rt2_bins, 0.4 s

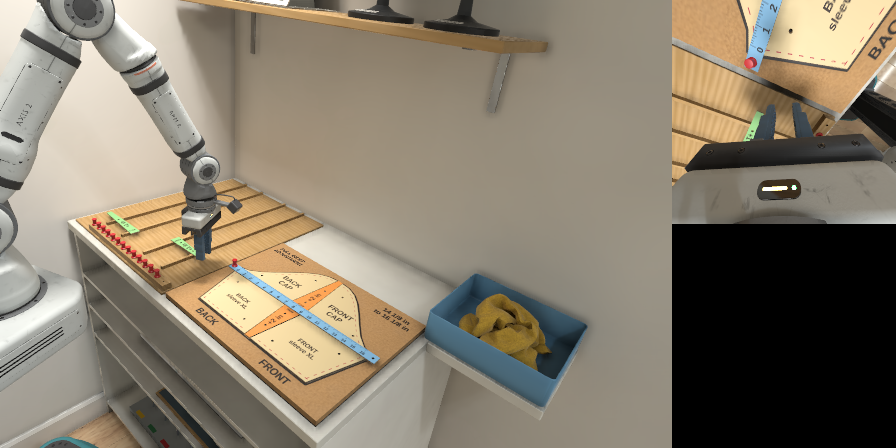R 424 -194 74, 0 -1 -100, -98 -18 0, 24. Base. Camera -355 -787 665, 85 28 -45, 36 -93 10

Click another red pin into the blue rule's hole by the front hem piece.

0 81 175 127 128 128 128 200 128 128 128
